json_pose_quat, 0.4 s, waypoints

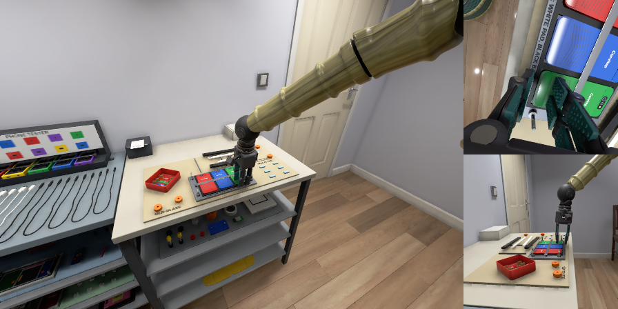R 695 -75 42, 11 4 -99, 93 35 12, 30. Camera 140 -5 475, 87 -4 -50, -5 -100 0
{"arm": {"position": [0.695, -0.075, 0.042], "rotation": [0.035, 0.566, 0.822, 0.050], "gripper": 0.030}}

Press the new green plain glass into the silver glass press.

{"arm": {"position": [0.687, -0.078, 0.039], "rotation": [0.052, 0.565, 0.820, 0.075], "gripper": 0.029}}
